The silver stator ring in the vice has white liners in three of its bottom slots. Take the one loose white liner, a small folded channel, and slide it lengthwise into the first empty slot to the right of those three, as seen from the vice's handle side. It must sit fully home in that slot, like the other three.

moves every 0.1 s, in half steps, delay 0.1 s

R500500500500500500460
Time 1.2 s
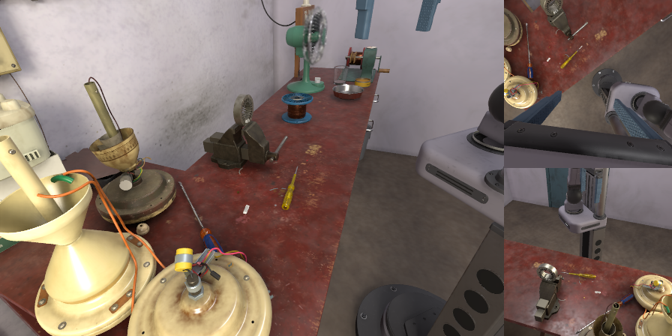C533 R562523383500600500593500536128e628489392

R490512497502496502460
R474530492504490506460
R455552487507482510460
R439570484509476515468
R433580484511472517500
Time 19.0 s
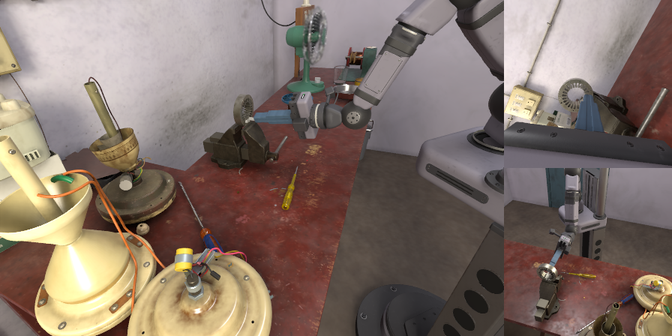C533 R498583439413517546530593522000e598505401

R490504505
R488502507
R486498505
R484494505
R484494505
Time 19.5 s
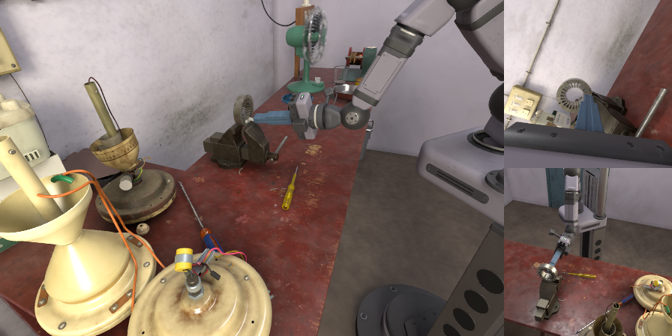C533 R498584439413517546530593522000e598505401

R482496507
R482498507
R484498507
R486498505
R488498505
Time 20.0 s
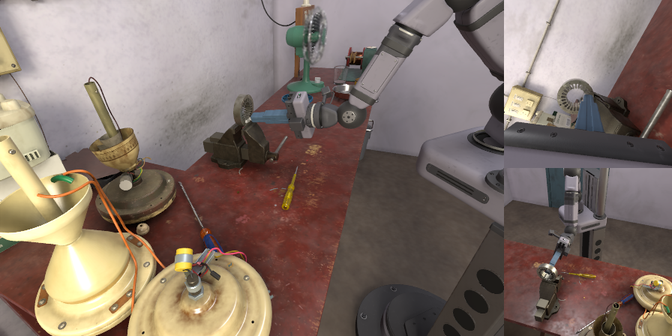C533 R496583440413517546530593522000e597506402

hold
hold
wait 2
R490498505494504492500
R492500506491508481500
R492500506489510477500
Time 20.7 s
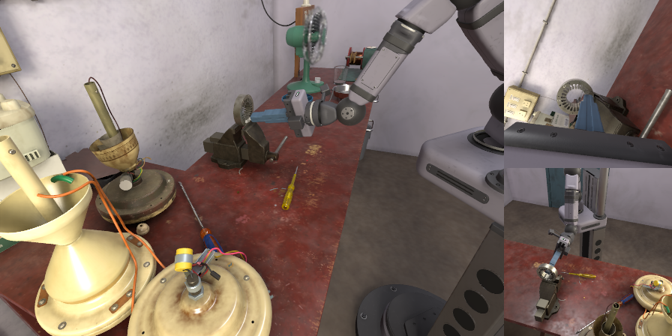C533 R496583440415523547535592519000e598505401

R492502506491508477500
R492506506495504488500
R492514506496502496500
R492518508
R491520512
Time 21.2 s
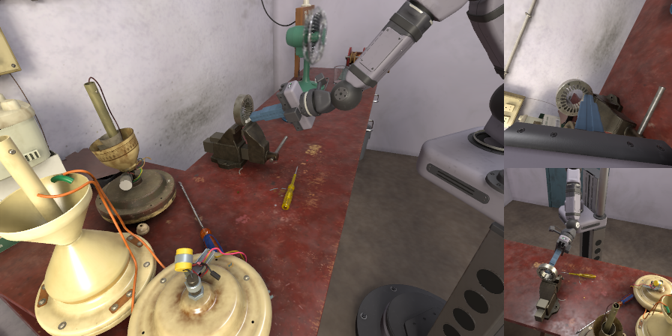C533 R496583440420535549546588512000e603501399

R491522513
hold
R489518511
R487512509500500498500
R487506509504498506500
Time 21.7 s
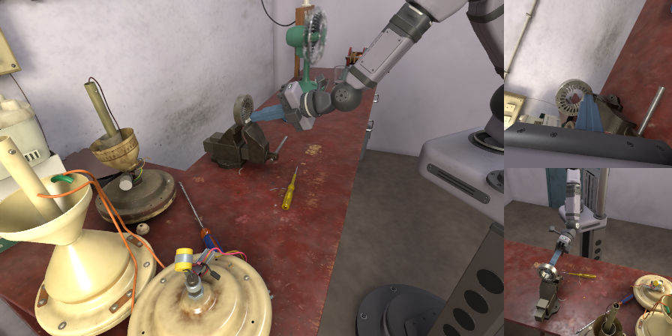C533 R496583440420534549545588513000e602501400

R486500507507494516500
R486498507511492523500
R486498505511492523500
R486498505505496514500
hold
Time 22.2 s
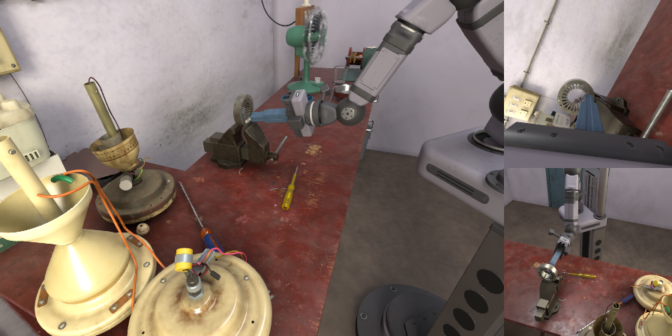C533 R496583440413518546531593522000e598505401

hold
R490500505497504490500
R494502506491510477500
R494504506488512473500
R494504508488510473500
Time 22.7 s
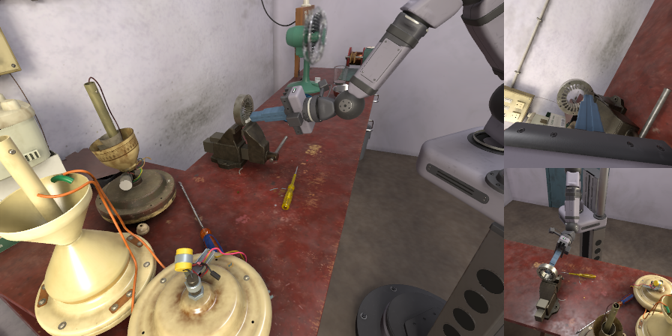C533 R496583440419532549543589514000e602502400

R494504508488510473500
R492506504489508477500
R492512502493504486500
R490516503
R490520505
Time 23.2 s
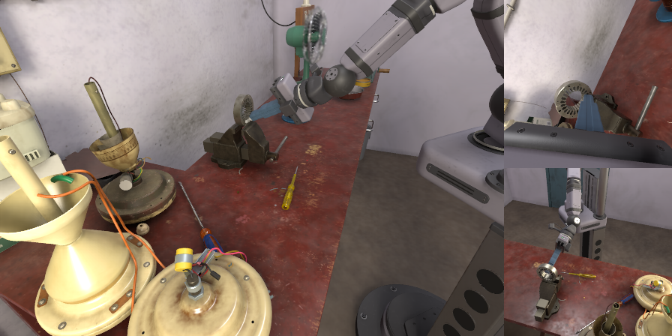C533 R496583440428548551557582505000e605500399

R490524507
R488524507
R487526509
hold
hold
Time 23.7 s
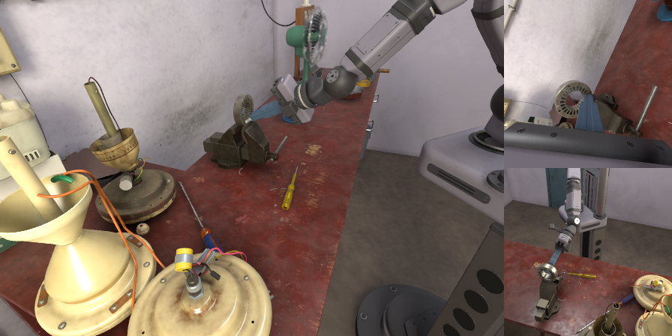C533 R496583440427546550556582505000e604500399

hold
R488520507500500500500
R488514507504496506500
R488510505509492517500
R486506505512490527500
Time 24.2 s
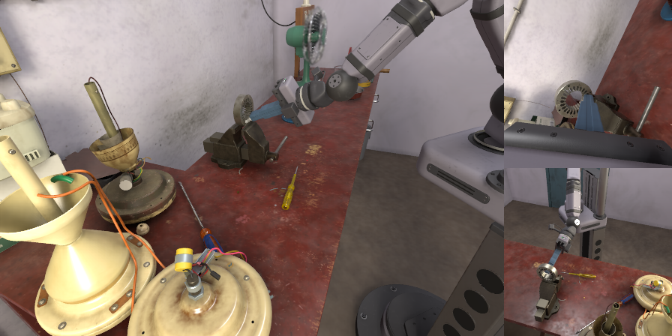C533 R496583441424542550552585509000e604500399

R486502503512490531500
R486500503512488531500
R486498503509492521500
R488498503503496510500
R488498501502498504500
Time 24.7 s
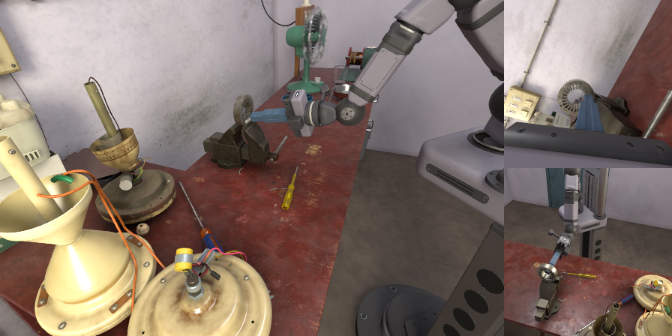C533 R495583440413519546531593521000e598505401

hold
hold
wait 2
R490500501
hold
R490500501
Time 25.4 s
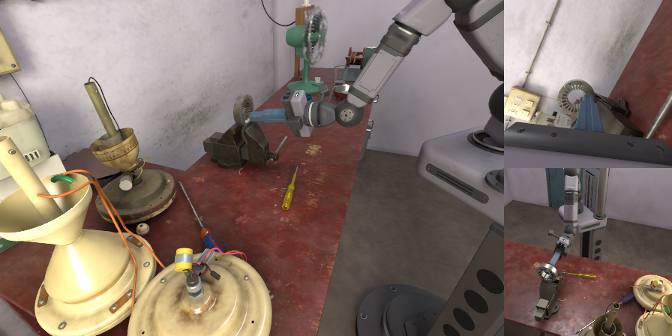C533 R495583440413518546530593522000e597506402

R488500503
hold
hold
R490500501
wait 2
R502500496
R517496491500500502518
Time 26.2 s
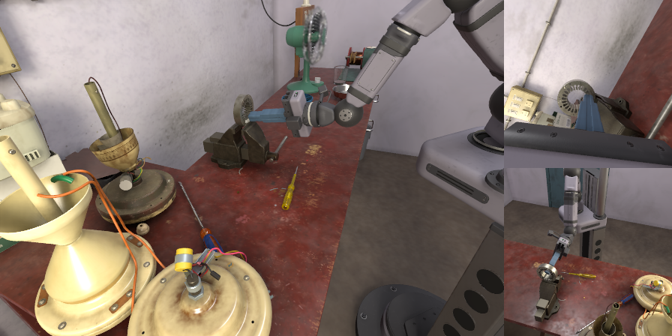C533 R494583441413518546530593522000e597506402

R537486484
R549474477500500500540
R551464477500500500530
R547458479500500500540
R539460482500500500540
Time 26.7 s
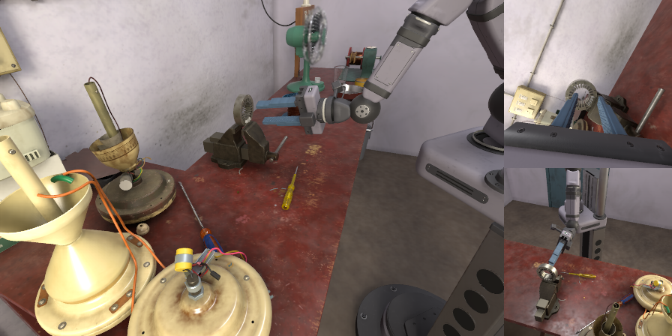C533 R503577436413517546529593522048e605500399

R529466488500500500540
R518476493500500500540
R510484497
R504492498
hold
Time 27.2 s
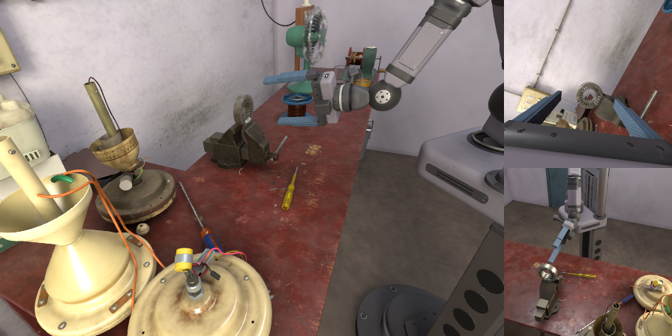C533 R511569433412517545529593522128e616494397

hold
hold
hold
hold
hold
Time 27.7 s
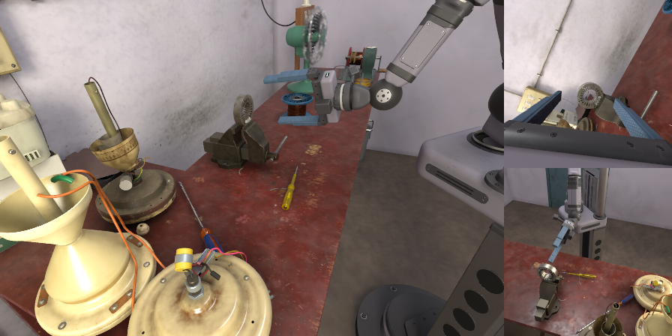C533 R511569433413517545529593522128e616494397

hold
hold
hold
hold
hold
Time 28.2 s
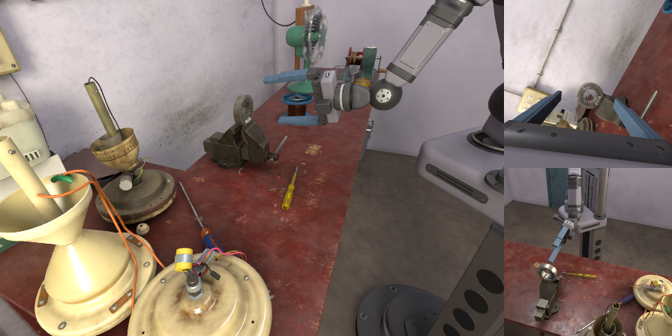C533 R511569433413517545529593522128e616494397

done
